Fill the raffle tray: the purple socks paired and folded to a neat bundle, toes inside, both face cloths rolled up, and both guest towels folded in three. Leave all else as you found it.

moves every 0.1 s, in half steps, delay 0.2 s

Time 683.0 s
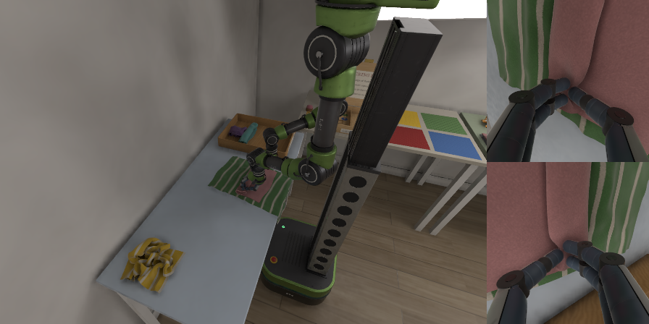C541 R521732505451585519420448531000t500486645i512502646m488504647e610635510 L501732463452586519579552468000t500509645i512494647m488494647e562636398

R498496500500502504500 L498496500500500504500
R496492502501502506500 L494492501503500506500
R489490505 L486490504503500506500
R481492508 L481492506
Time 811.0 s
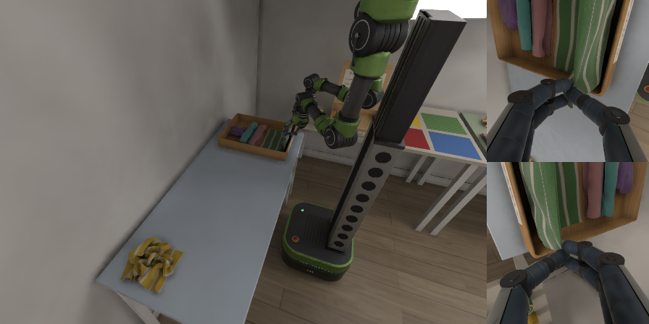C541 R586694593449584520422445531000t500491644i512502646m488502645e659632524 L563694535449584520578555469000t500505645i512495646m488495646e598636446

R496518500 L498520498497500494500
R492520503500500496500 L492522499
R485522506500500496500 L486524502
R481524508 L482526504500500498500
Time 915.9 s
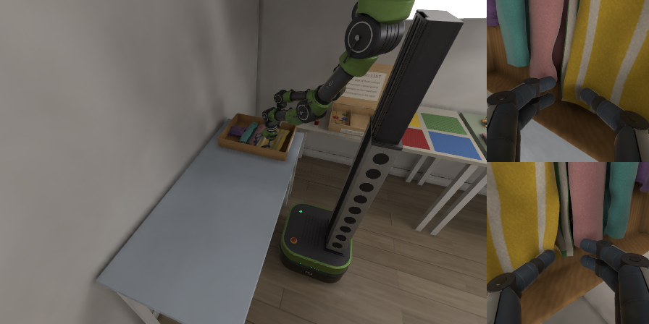C541 R548725607450584520422446531030t500476645i512523646m488523646e625635551 L525725550450584520578554469030t500524645i512476647m488477646e575626478

R500490498506500515500 L498492498506500515500
R500490498508500515500 L500492498506500517500
R500490498508500515500 L502492498506500515500
R502494498506500513500 L502492498506500513500
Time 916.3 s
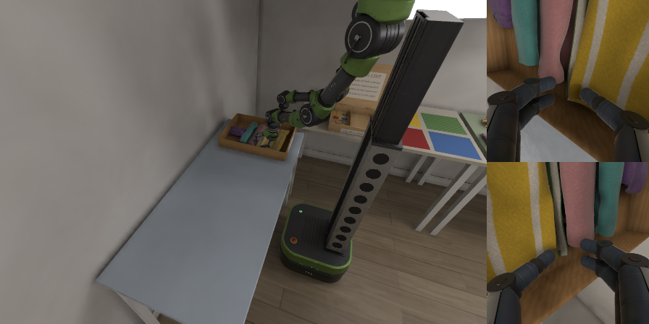C541 R547724608442578523428437529030t500476645i512523646m488523646e629636548 L524724550442578523573562471030t500524645i512477647m488477646e578628474

hold
hold
R500498498
hold
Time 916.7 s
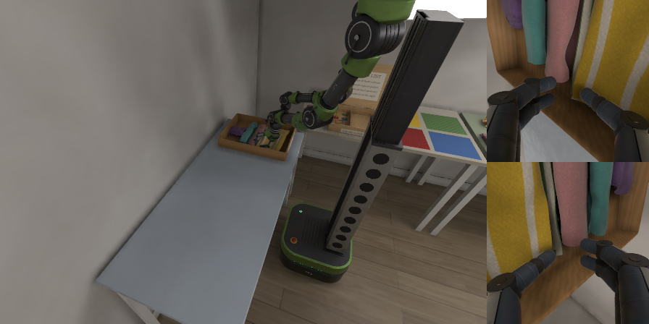C541 R547723608437573525432432527030t500476645i512523646m488523646e631636547 L524723551437573525568568473029t500524645i512477647m488477646e580629472

hold
R502490498 L502492498
R502482496 L502484498
R502468496 L502470496
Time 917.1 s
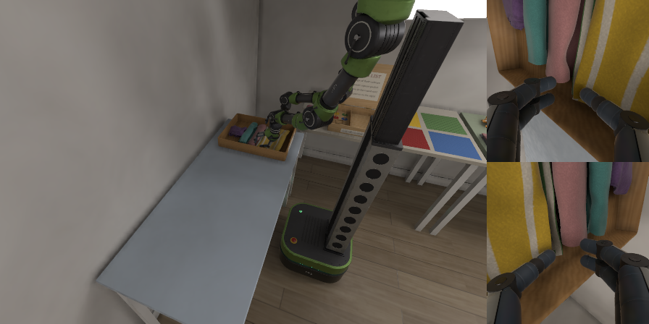C541 R547723608437573525432432527030t500476645i512523646m488523646e631636547 L524723551437573525568568473029t500524645i512477647m488477646e580629472

R502456496 L502456496
R502444498 L502444496
R504434498 L502436496
R508424499 L505426493
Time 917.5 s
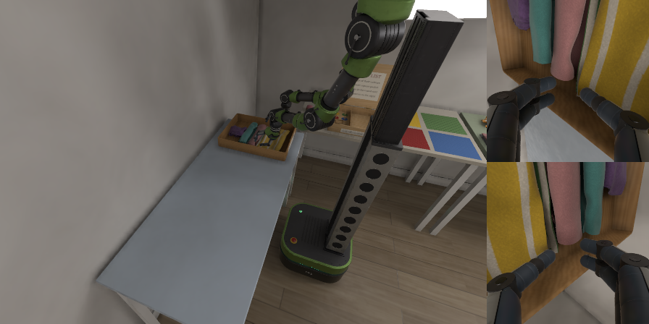C541 R547718608437573525432432527030t500476645i512523646m488523646e633636545 L524718550437573525568568473029t500524645i512477647m488477646e582631468

R512416499 L509416491
R516406498 L513408488
R520402496 L515402486
R526402495500500502500 L520400484502498502500
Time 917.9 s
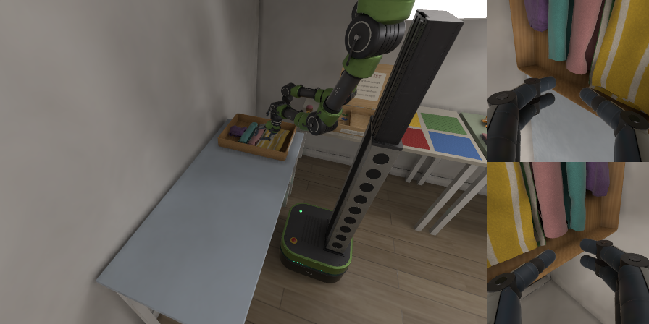C541 R548705608437573525432432527030t500476645i512523646m488523646e636637542 L525705550437573525568568473029t500524645i512477647m488477646e584633463

R530402495 L524402479
R537402492502500502500 L532402476500500504500
R541404491502500502500 L535406476
R541418489 L534418478
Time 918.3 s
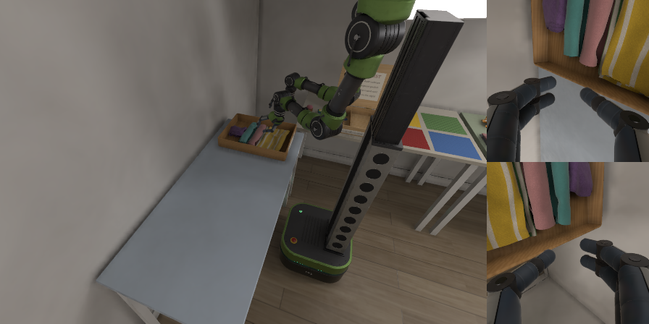C541 R553688607436573525432431527030t500476645i512523646m488523646e640636538 L528688547437573526568568474029t500524645i512477647m488477646e587634457

R533436492500500502500 L528436481500498502500
R521460494500500502500 L519460488
L509480493
hold
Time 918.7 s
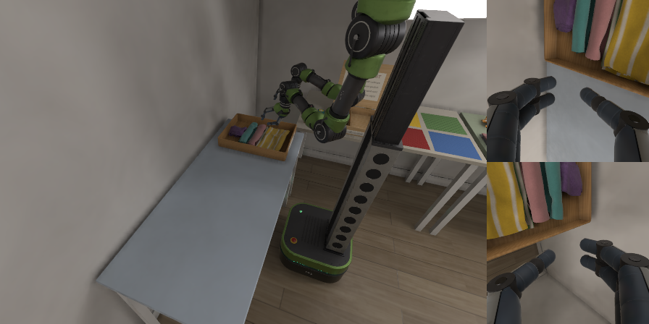C541 R559675606436572526433431526030t500476645i512523646m488523646e643636535 L534675544436572526567569474029t500524645i512477647m488477646e589635454

hold
hold
hold
R502498498
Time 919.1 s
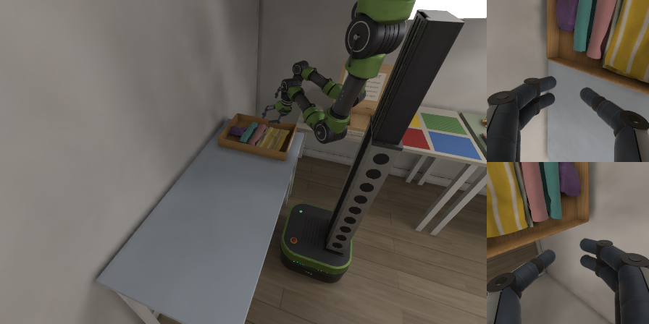C541 R559673606435572526433430527030t500476645i512523646m488523646e643636535 L534674543435572525567569474029t500524645i512477647m488477646e590635454

Rt500495500i500505500m500505500 L502498496t500505500i500495500m500496500
R499490492500500502500t500487500i500513500m500514500 L499492488502500502500t500513500i500487500m500488500
R496480484502500504500t500479500i500521500m500521500 L493482477502500504500t500520500i500479500m500480500
R493468473503500506500t500475500i500525500m500525500 L488470461503500506500t500525500i500475500m500475500
R490460463503500508500t500474500i500527500m500527500 L482458450503500508500t500526500i500473499m500473500
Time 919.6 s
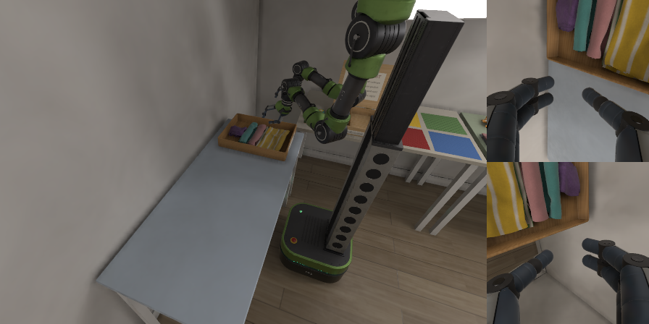C541 R559673606435571526434430527047t500467645i512531646m488531646e643636535 L534673542435571526567570474045t500532646i512469647m488470646e590635453

R487456457503500510500t500477500i500525500m500523500 L481454442503502510500t500524500i500474499m500477500
R485454453503500510500t500478500i500518501m500521500 L479454438503500512500t500523499i500481500m500481500
R485456453503500510500i500511501m500514500 L479458436503500512500
R484458451503500510500i500508499m500508499 L479460436503500510500i500492500m500490500
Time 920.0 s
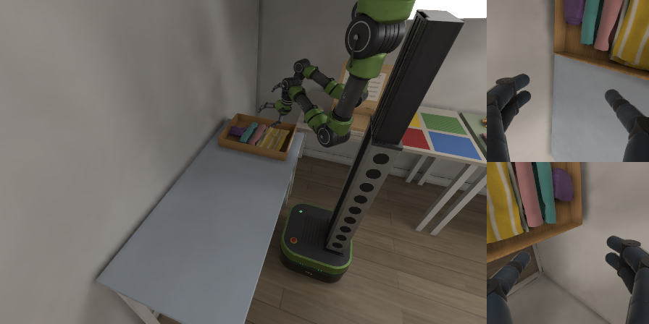C541 R557666600432568527437427525110t500436646i512563647m488562647e647635533 L531666534432568528563573475108t500564646i512437647m488439647e592636446

R482462452505498511500 L477462436503500510500t500502500
R482464450505498511500m500501500 L477464436503500510500m500497500
R482468450503498510500i500501500 L479468436503500510500
R482470448503500508500 L478472434503500510500
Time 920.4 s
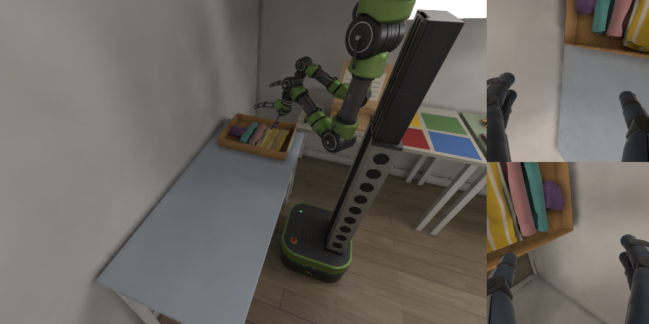C541 R554659592428563529441423523126t500425646i512573647m488573646e651635531 L527659524429564529559577476126t500575645i512426647m488426647e596636438

R482474446503500508500 L476474432503498508500
R481476444 L476476432503498508500
R480476444501500506500 L476476432
R479476442501500506500 L476478432501500506500
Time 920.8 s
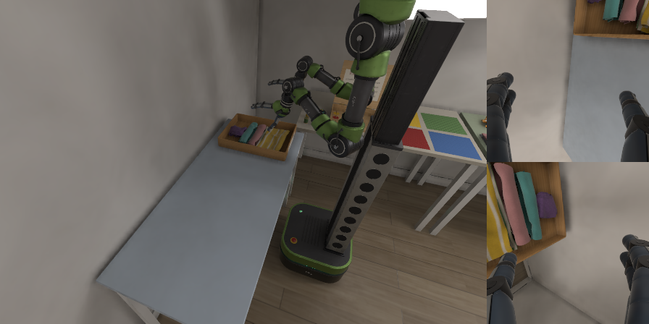C541 R550654583425559530445420522126t500425646i512574647m488574647e655634533 L522655513426560530555580478126t500575645i512426647m488426647e601636432

R477478440501500506500 L474478432501500506500
R477478440503498506500 L472478431503500506500
R477480438503498506500 L472480431503498506500
R475482436 L472482429
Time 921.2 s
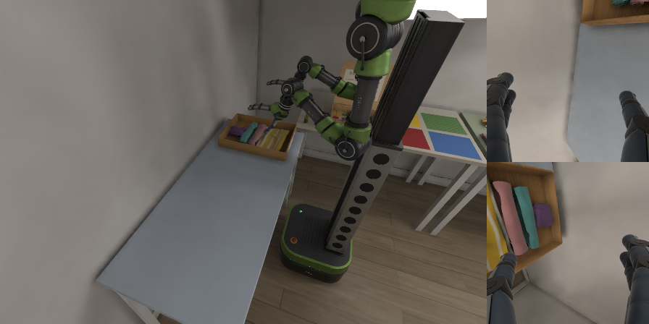C541 R546651573424557531447418521126t500425646i512574647m488574647e657634536 L517651501424557531553582479126t500575645i512426647m488426647e606635428

R474484434501500506500 L472484429501498506500
R472486435501500506500 L472486429501500506500
R474488434 L472488427501500506500
R474490434500498504500 L472490429
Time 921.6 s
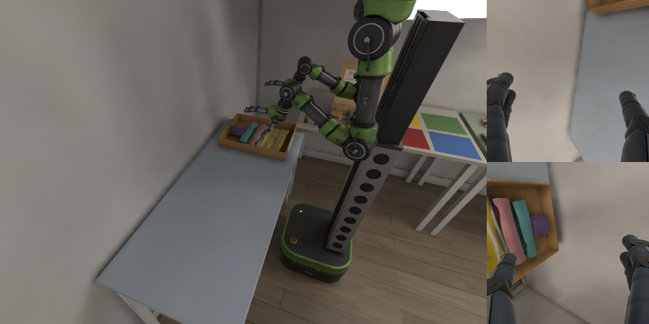C541 R541648563422554531450416520126t500425646i512574647m488574647e655634541 L512648489422554532551584480126t500575645i512426647m488426647e612634428

R477492442500498504500 L475492438500498504500
R483496454500498504500 L482496452500498504500
R491498471 L491498471
R496498486 L496498486500500502500
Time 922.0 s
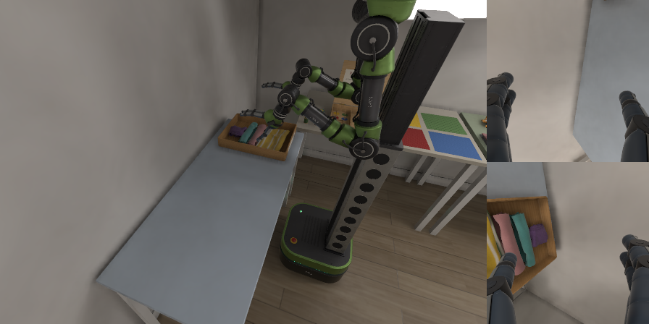C541 R537646552421552532452415519126t500425646i512574647m488574647e652635544 L507646478421552532549585481126t500575645i512426647m488426647e616634431

hold
R502498500500500500500
hold
hold
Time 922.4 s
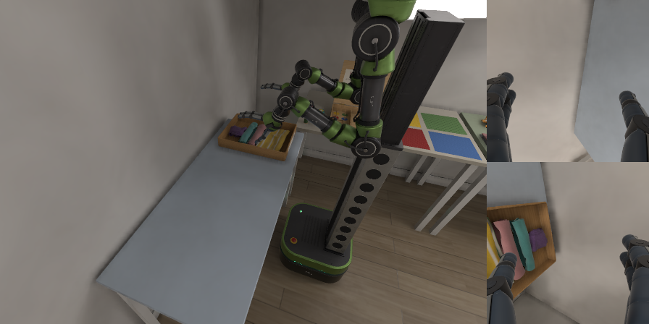C541 R536646550420551531452414519126t500425646i512574647m488574647e651635544 L506646475421551532548586481126t500575645i512426647m488426647e617634431

hold
hold
R502500500 L502500502
hold
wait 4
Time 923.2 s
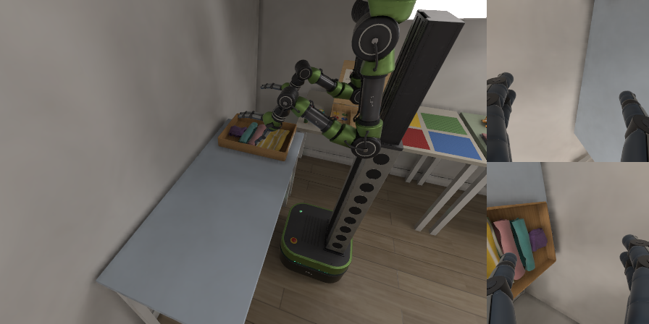C541 R536646550420551531452414519126t500425646i512574647m488574647e651635544 L506646476420551532548586481126t500575645i512426647m488426647e616634431

hold
hold
hold
hold
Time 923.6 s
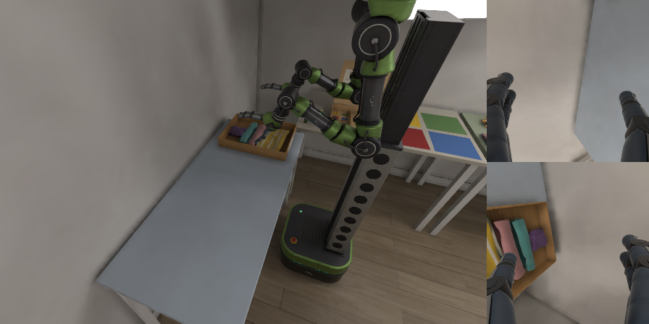C541 R536646550420551531452414519126t500425646i512574647m488574647e651635544 L506646476420551532548586481126t500575645i512426647m488426647e616634431

hold
hold
hold
hold
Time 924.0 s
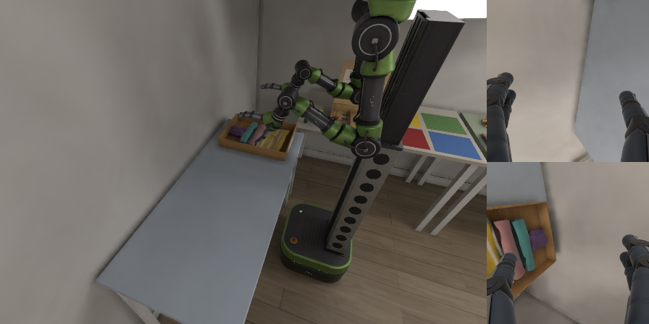C541 R536646550420551531452414519126t500425646i512574647m488574647e651635544 L506646476420551532548586481126t500575645i512426647m488426647e616634431

done
